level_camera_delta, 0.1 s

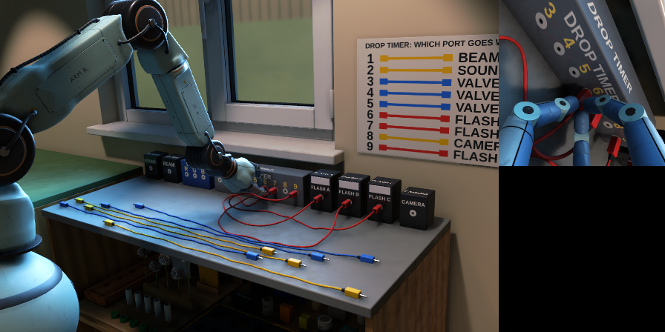R 1 431 1341, 49 56 66, 86 -41 -30, 7, tips 0 -13 145, 9 5 145, -11 6 145. Base. Camera 484, -2 27 96, 100 6 0

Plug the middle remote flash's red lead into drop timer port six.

R496495496501500500518t500492502i509505502m493505502 B500500500
